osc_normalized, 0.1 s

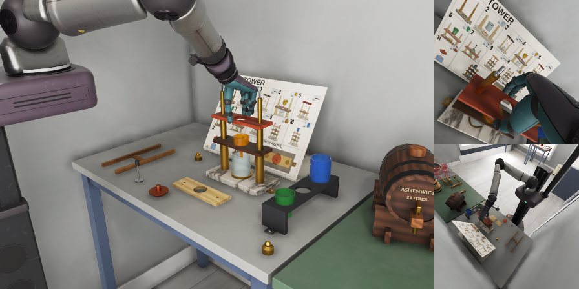R 555 -90 206, 0 -1 -100, 100 9 0, 52, tips 15 11 125, 23 77 126, 6 78 125, -10 43 56, -22 42 51. Base. Camera -166 -886 526, 58 73 -36, 77 -64 -4

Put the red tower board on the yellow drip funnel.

[-0.001, 0.001, 0.005, 0.000, 0.000, 0.000, 0.20, -0.006, -0.119, 0.012, 0.006, 0.056, 0.006, 0.000, 0.056, 0.013, 0.000, 0.000, 0.000, 0.000, 0.000, 0.000, 0.000, 0.000, 0.000]
